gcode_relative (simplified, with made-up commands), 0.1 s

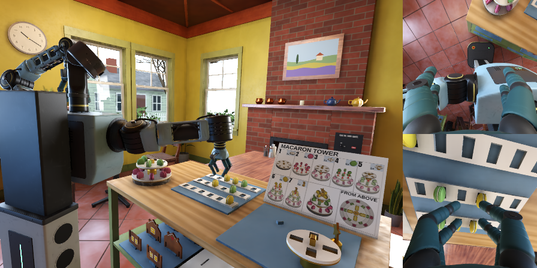R 514 -414 103, 15 -2 -99, 18 98 1, 31, tips 19 -24 131, 19 23 131, -19 23 131, -19 -23 131. L 179 181 453, 0 0 -100, 0 -100 0, 112, tips 19 66 131, 19 -66 131, -19 -66 131, -19 66 131. Base. Camera -514 -678 451, 93 34 -14, 35 -94 3

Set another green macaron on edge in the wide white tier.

T1 G91 G1 X-0.9 Y-16.6 Z-3.7 A0.0 B-0.1 C-2.1 S31.1
T2 G91 G1 X0.0 Y-0.4 Z0.1
